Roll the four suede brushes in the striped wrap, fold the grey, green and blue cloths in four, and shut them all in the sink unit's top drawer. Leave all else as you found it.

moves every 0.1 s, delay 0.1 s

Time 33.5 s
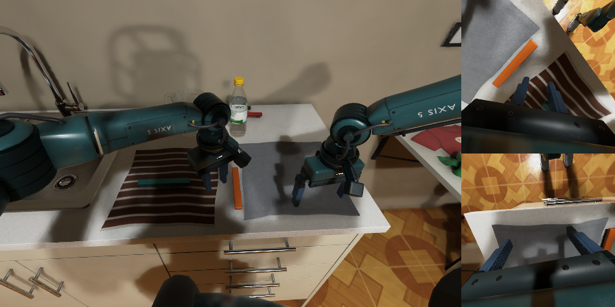C542 R556613334500600499402500479110e608513302 L494614346500600500416500446036e435549302 E488542

L518503491500517500500
L517503492500517500500
L517503492500516500500
L516503493500515500500
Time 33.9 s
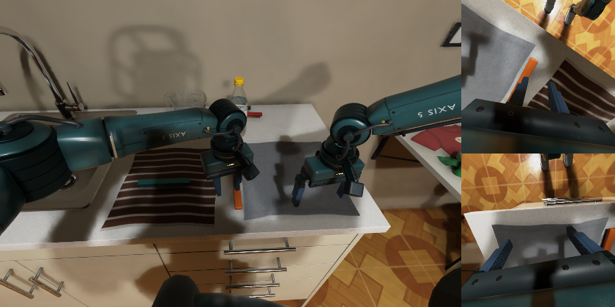C542 R556613334500600499402500479110e608513302 L502615342500600500404500471039e440549302 E488542

L514503494500513500500
L511503494500511500500
L509502495500510500500
L508501496500507500500
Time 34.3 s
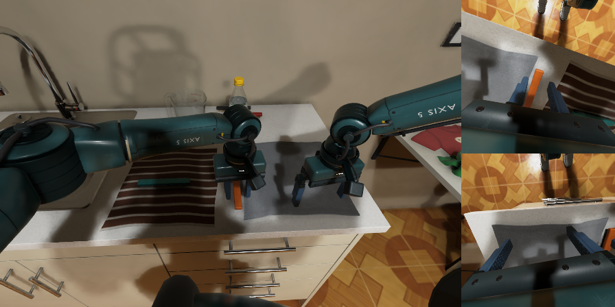C542 R556613334500600499402500479110e608513302 L507616340500600500401500490039e444550302 E488542

L505501498500504500500
hold
hold
hold
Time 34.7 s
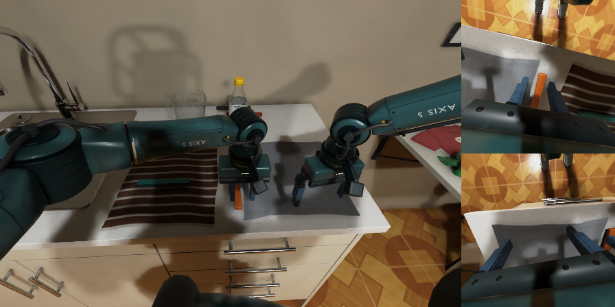C542 R556613334500600499402500479110e608513302 L509617339500600500400500495039e445550302 E488542

L498503500
L496507499
L496509499
L497510499
L498511499
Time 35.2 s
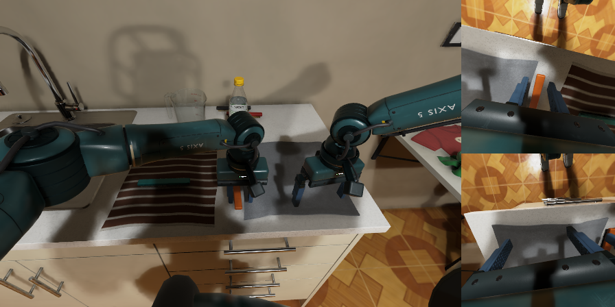C542 R556613334500600499402500479110e608513302 L508620339500600500400500495039e444552302 E488542

L499510500
L499509501
L500509500
L500508499
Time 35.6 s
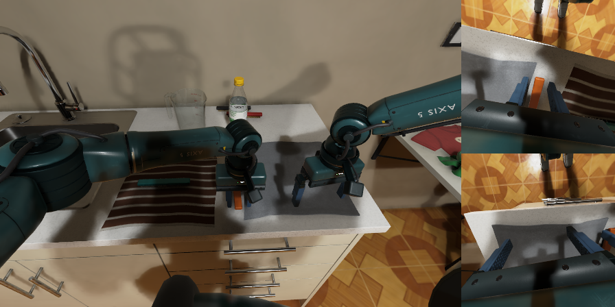C542 R556613334500600499402500479110e608513302 L507625339500600500400500495039e444554302 E488542

L500506500
L500503500
hold
hold
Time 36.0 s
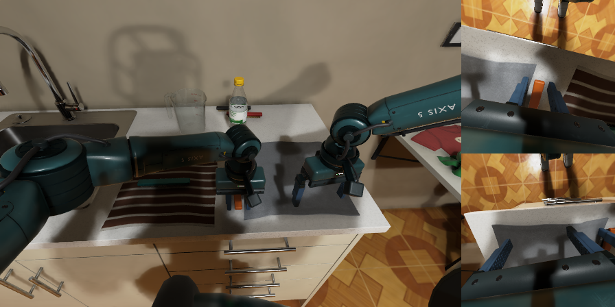C542 R556613334500600499402500479110e608513302 L507626338500600500400500495039e444555302 E488542

hold
L500500501500500500495
hold
L500500500500500500495
hold
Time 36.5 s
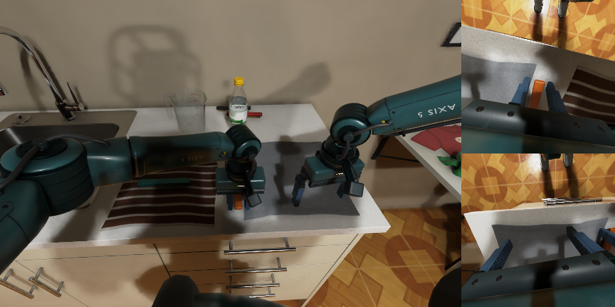C542 R556613334500600499402500479110e608513302 L507626339500600500400500495030e444555302 E488542

L500500500500500500495
hold
L500500500500500500495
hold
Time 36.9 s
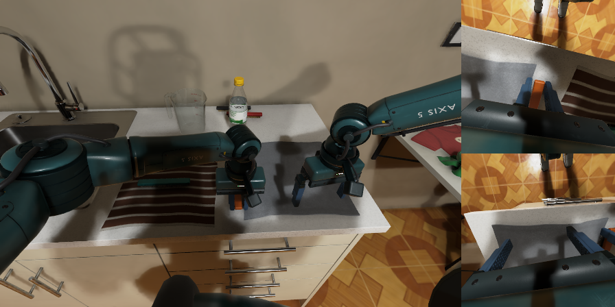C542 R556613334500600499402500479110e608513302 L507626339500600500400500495020e444555302 E488542

L500500500500500500495
hold
L500500500500500500495
L500500500500500500504
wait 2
L500494500
L499487500
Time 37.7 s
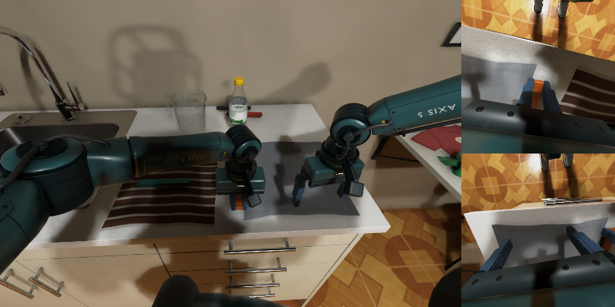C542 R556613334500600499402500479110e608513302 L507625339500600500400500495019e444555302 E488542

L499483500
L499482500
L498484500
L497488500500499500500
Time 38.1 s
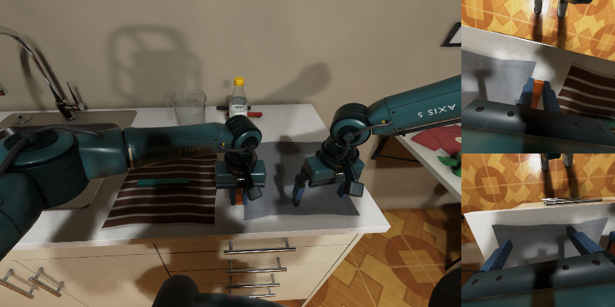C542 R556613334500600499402500479110e608513302 L507618339500600500400500495019e442551302 E488542

L496493501500498500500
L495495502500496500500
L493496503500493500500
L491496503500490500500
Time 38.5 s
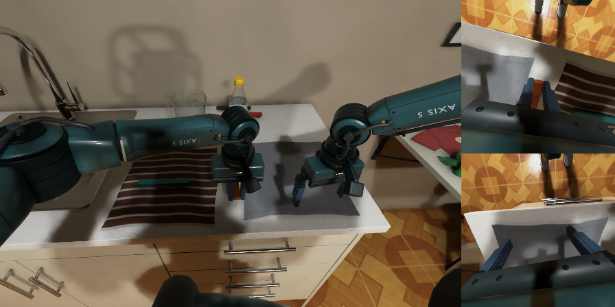C542 R556613334500600499402500479110e608513302 L505615339500600500400500490019e440549302 E488542

L489497504500487500500
L488497505500486500500
L487498505500484500500
L486498506500483500500
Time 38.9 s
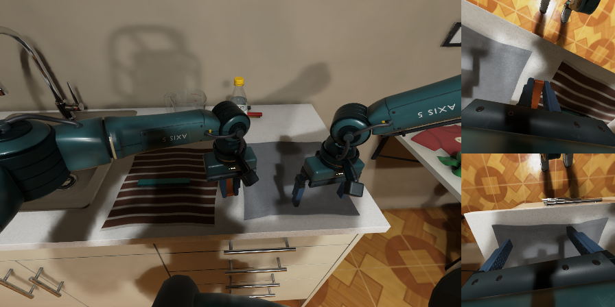C542 R556613334500600499402500479110e608513302 L500614341500600500404500471019e436548302 E488542

L486498506500482500500
L486498507500482500500
L487498506500482500500
L487498506500482500500
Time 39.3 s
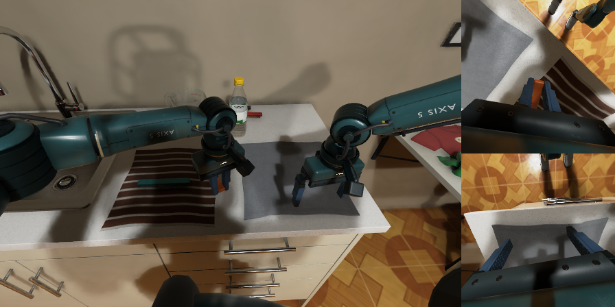C542 R556613334500600499402500479110e608513302 L494613344500600500416500445019e432548301 E488542

L488499506500483500500
L489500505500484500500
L490501505500484500500
L491501505500484500500
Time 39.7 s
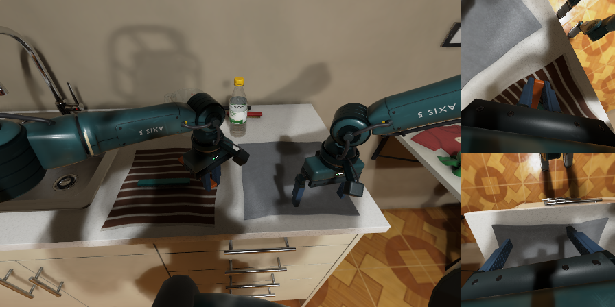C542 R556613334500600499402500479110e608513302 L488613346500600500436500423019e429548301 E488542

L491502505500484501500
L491503505500483501500
L490505506500483500500
L490505506501482500500
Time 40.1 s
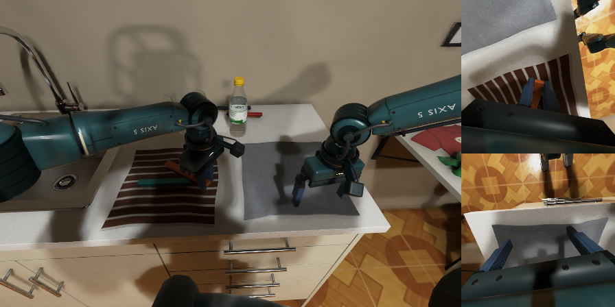C542 R556613334500600499402500479110e608513302 L484614348500600500455500411019e428549300 E488542

L491505505501483500500
L492505505500484500500
L493506505500484500500
L493506505500484500500
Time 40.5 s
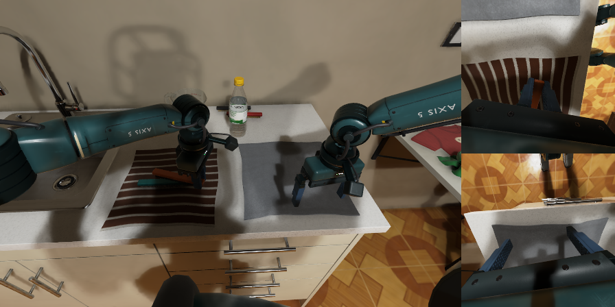C542 R556613334500600499402500479110e608513302 L480616351500600500480500402019e426550300 E488542

L493505504500486500500
L494504504500488500500
L496503503500491500500
L497502502500493500500
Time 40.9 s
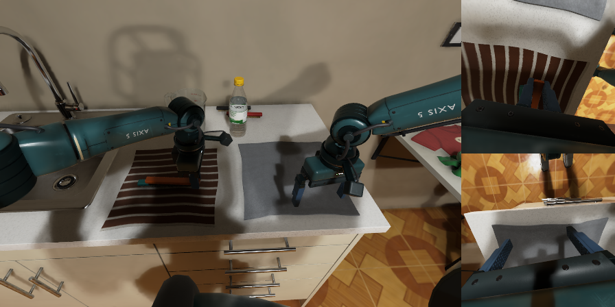C542 R556613334500600499402500479110e608513302 L477619353500600500501500400019e426551300 E488542

L498501501
L499501500500499500500
L500500500
hold
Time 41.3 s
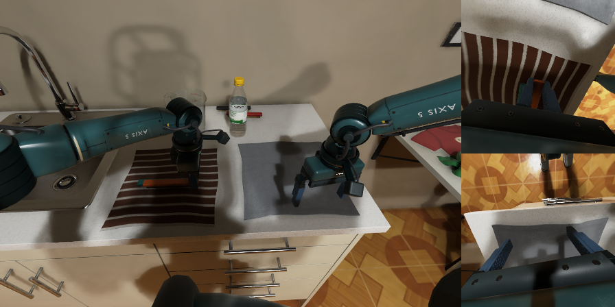C542 R556613334500600499402500479110e608513302 L477619353500600500505500400019e426552300 E488542

L500500500
L501502500
L501505501
L501508502
L501508502
L502507502
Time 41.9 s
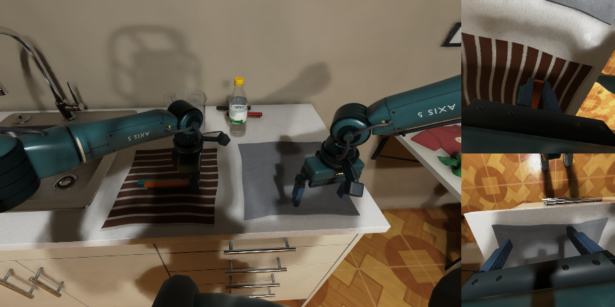C542 R556613334500600499402500479110e608513302 L477622353500600500505500400019e427553300 E488542

L501507502
L500506502
L500505502
L500504502
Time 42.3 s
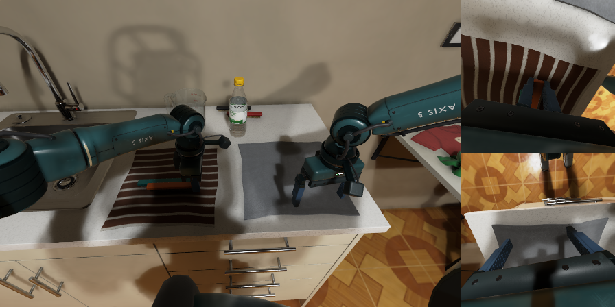C542 R556613334500600499402500479110e608513302 L478624354500600500505500400019e429555300 E488542

L500503501
L500502501
hold
hold
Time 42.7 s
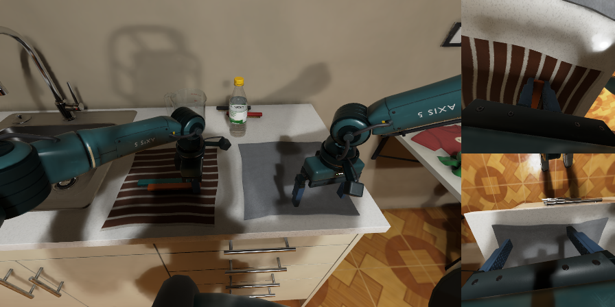C542 R556613334500600499402500479110e608513302 L477626355500600500505500400019e429555300 E488542

hold
L500500500500500500515
hold
hold
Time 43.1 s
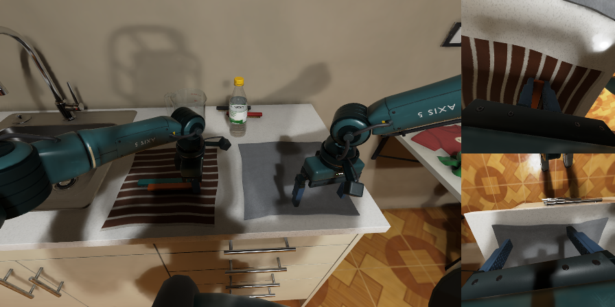C542 R556613334500600499402500479110e608513302 L477626355500600500505500400031e429555300 E488542

hold
hold
hold
L500495500
L501491500
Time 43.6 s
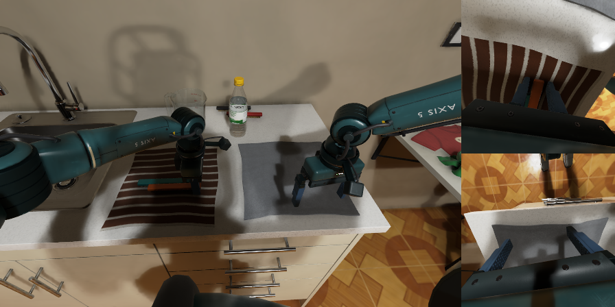C542 R556613334500600499402500479110e608513302 L477626355500600500505500400034e429555300 E488542

L501487500
L501485499
L500483499
L499481497
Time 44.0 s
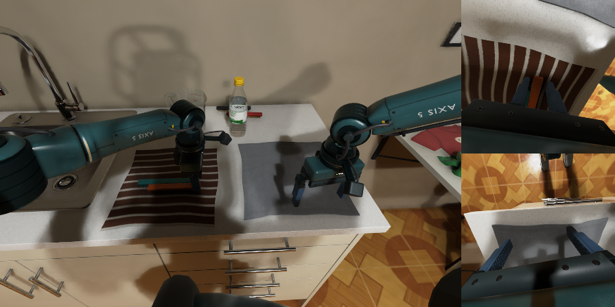C542 R556613334500600499402500479110e608513302 L478619355500600500505500400034e428551300 E488542

L495477489
L490473480
L485472473
L483473469
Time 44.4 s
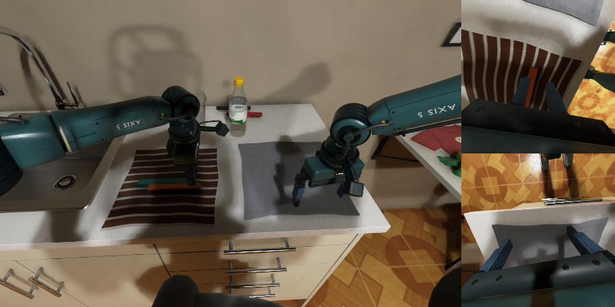C542 R556613334500600499402500479110e608513302 L475608348500600500505500400034e418545297 E488542

L482479469499499500500e469485487
L482485469499497500500
L482489469499495500500
L481491468499493500500
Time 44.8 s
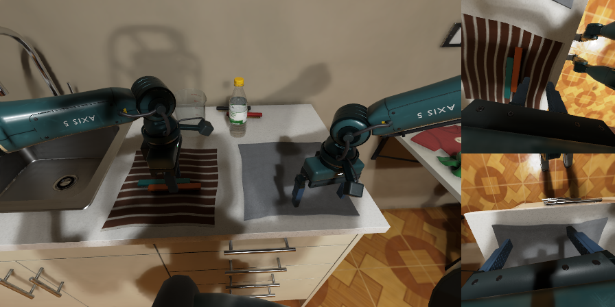C542 R556613334500600499402500479110e608513302 L466600333500600500509500400034e404540291 E488542

L481491470500492500500
L483492473500493500500
L486495478499494501500
L489496483499495501500
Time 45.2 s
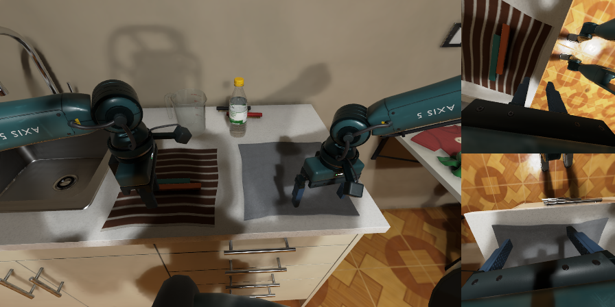C542 R556613334500600499402500479110e608513303 L459596320500600501520501402034e394539283 E488542

L494498491499497500500
L498499497
hold
hold
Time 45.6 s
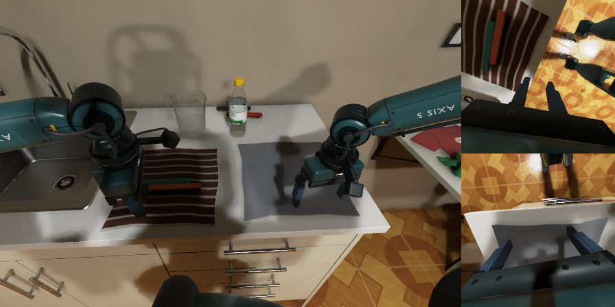C542 R556613334500600499402500479110e608513302 L457596318500600500523500403034e392538281 E488542

hold
B500499505
B500497514
B500495524
B500493533
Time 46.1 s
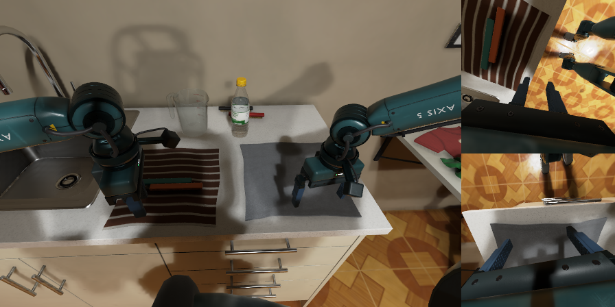C542 R556613334500600499402500479110e607513304 L457596318500600500522500403034e392538280 E488542

B500490542
B500488550
B500487557
B500486563
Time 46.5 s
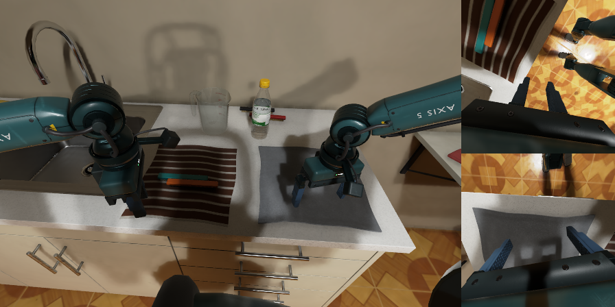C542 R556613334500600499402500479110e606513305 L457596318500600500523500403034e392538279 E488542

B500485569
B500484574
B500483576
B500483578
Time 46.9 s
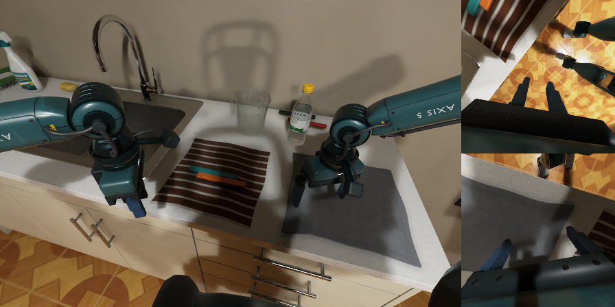C542 R556613334501600499402500479110e608513303 L457596318500600500523500403034e392538281 E488542

B500483578
B500483579
B500483576
B500483574
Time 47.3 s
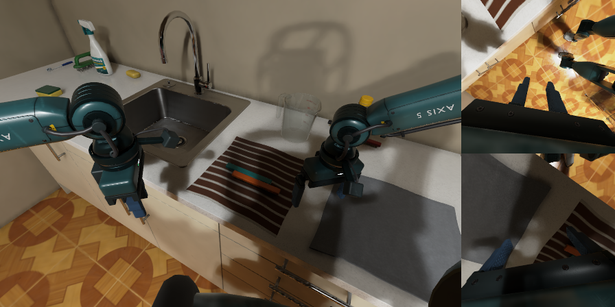C542 R556613334501600499402500479110e606513306 L457596318500600500522500403034e392538278 E488542

B500484569
B500486563
B500488558
B500489550
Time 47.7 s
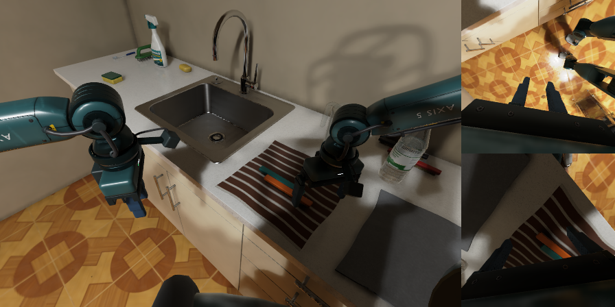C542 R556613334501600499402500479110e606513305 L457596318500600500522500403034e392538279 E488542

B500490542
L501500500 B500492533
B500495524
B500497515
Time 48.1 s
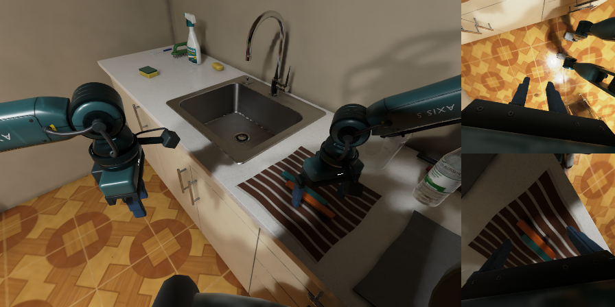C542 R556613334500600499402500479110e607513302 L457596318500600500522500403034e392538281 E488542

hold
hold
B500500500
E490500
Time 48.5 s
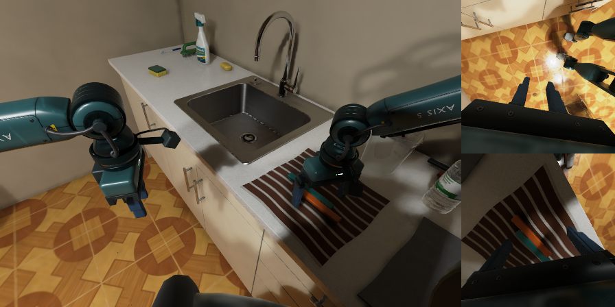C542 R556613334500600499402500479110e607513303 L457596318500600500522500403034e392538281 E488542

E467498
E435495
E403493
E380491
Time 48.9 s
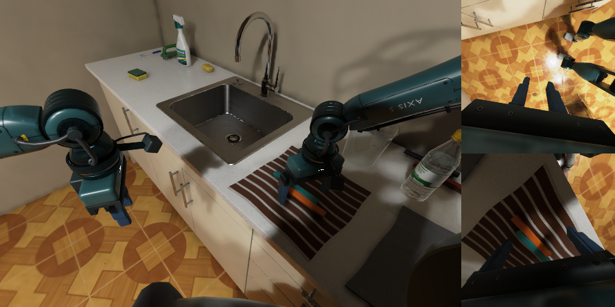C541 R538613341501600499407500463110e594513319 L443596309500600500539500408034e386539261 E478541

E369490
E373490
E393492
E424494
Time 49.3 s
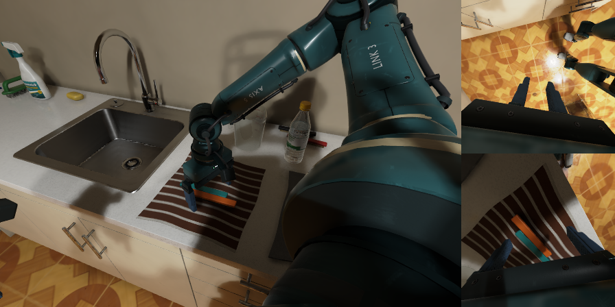C539 R469614341501600500445500416110e528514355 L411597260500600500585500447034e390539189 E443539

hold
hold
hold
hold
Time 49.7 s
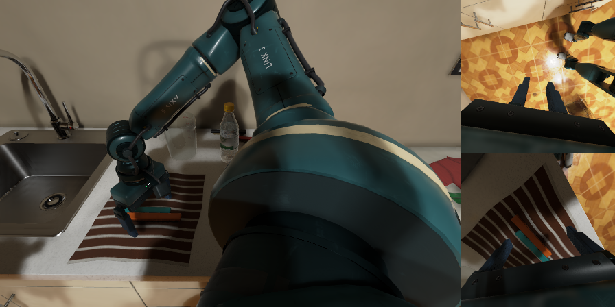C538 R454614335501600500458500409110e510515357 L407597247500600500591500459034e398540173 E435538

hold
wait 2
R506498502500503500500
R512497505500507500497
R516495507500510500500
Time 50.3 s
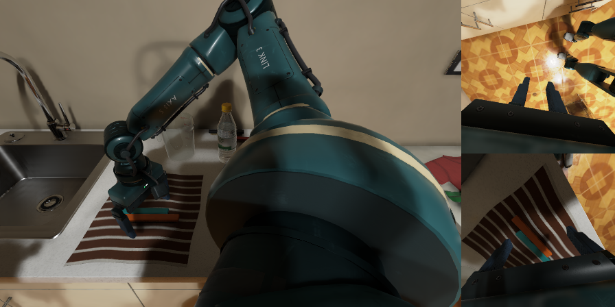C538 R456614336501600500455500411110e513515358 L407597247500600500591500460034e398540173 E435538

R519494508500512500497
R522493508500513500500
R524493509500514500497
R526492511500515500500
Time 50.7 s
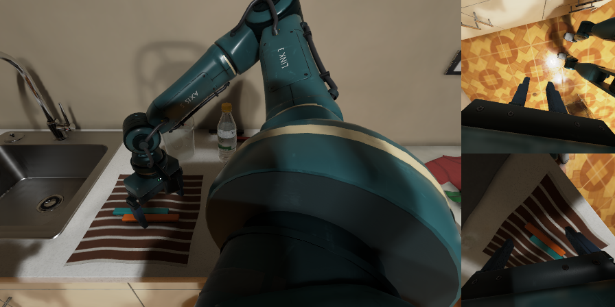C538 R465611339500600500439500421102e527517359 L407597247500600500591500460034e398540173 E435538

R527492511500516499497
R526493510500515499500
R523495509500514500500e533511494
R523495509501514500496e522487489
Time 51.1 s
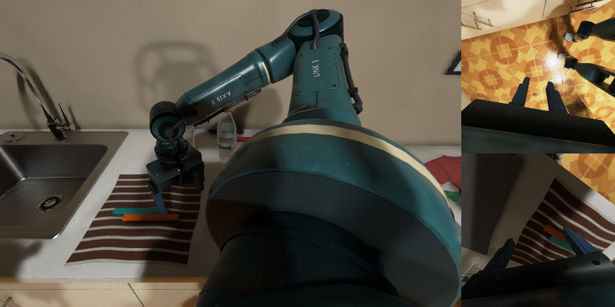C538 R476608344500600499423499437099e545525358 L407597247500600500591500460034e398540173 E435538

R526494511501515499500e517468484
R529494512500517499497
R529495513500518500500
R528496513500517500497
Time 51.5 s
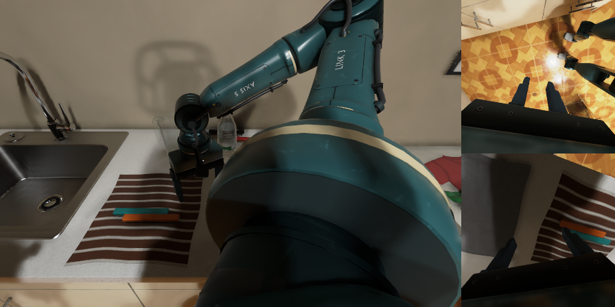C538 R487605349500600500409500458092e553510350 L407597247500600500591500460034e398540173 E435538

R526498513500517500500
R525499513500516500497
R525500513500516500500
R526500514500516501496
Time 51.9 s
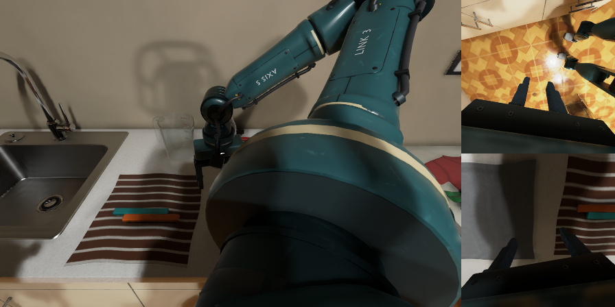C538 R500605355499600500401499485086e558502342 L407597247500600500591500460034e398540173 E435538

R527500515500516501500
R527500515500516502496
R527500515501516502500
R527500516501516502496
